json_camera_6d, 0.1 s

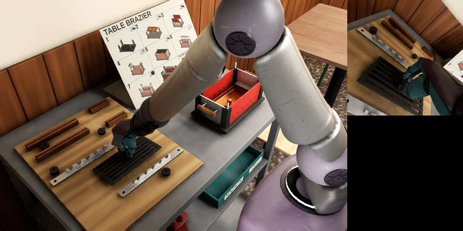R -136 107 931, 0 76 65, -75 -43 51, 7, tips 15 37 124, 21 59 127, 4 59 128, -10 40 66, -22 39 59. Base. Camera 738, 0 -76 -65
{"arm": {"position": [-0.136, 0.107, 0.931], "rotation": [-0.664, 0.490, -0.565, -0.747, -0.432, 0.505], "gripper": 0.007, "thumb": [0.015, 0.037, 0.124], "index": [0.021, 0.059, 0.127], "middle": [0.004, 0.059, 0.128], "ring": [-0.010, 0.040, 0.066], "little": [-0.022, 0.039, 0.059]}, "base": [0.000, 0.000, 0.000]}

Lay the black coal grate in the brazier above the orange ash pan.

{"arm": {"position": [-0.132, 0.056, 0.892], "rotation": [-0.665, 0.488, -0.565, -0.747, -0.433, 0.505], "gripper": 0.000, "thumb": [0.015, 0.056, 0.117], "index": [0.021, 0.050, 0.125], "middle": [0.005, 0.050, 0.124], "ring": [-0.010, 0.040, 0.066], "little": [-0.022, 0.039, 0.059]}, "base": [0.000, 0.000, 0.000]}
